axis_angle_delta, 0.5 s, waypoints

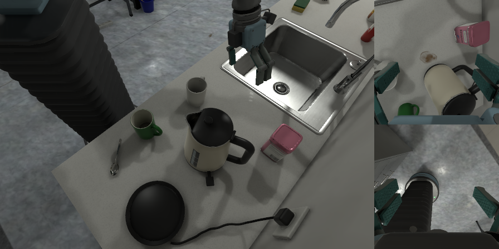R 552 -211 217, 0 0 -100, 0 -100 0, 120. L 281 739 234, 24 23 -94, 83 46 32, 120. Camera 681 564 658, -47 0 -88, 0 100 0

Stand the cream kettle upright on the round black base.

right position: 0.0 -0.1 0.0
left position: 12.3 -0.6 5.7; rotation: 0.61 -0.17 -0.78 47.0
